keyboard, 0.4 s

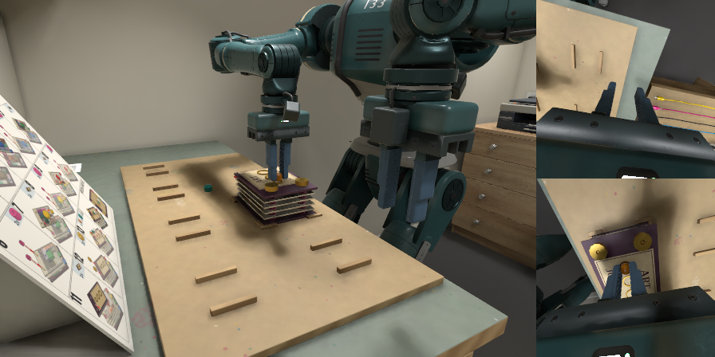R 19 202 626, -1 100 0, -90 -1 -44, 15. L 155 154 356, 0 100 0, 44 0 -90, 34. Base. Camera 1097, 0 32 95, 100 1 0

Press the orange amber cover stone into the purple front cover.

R> a1 f7 x8
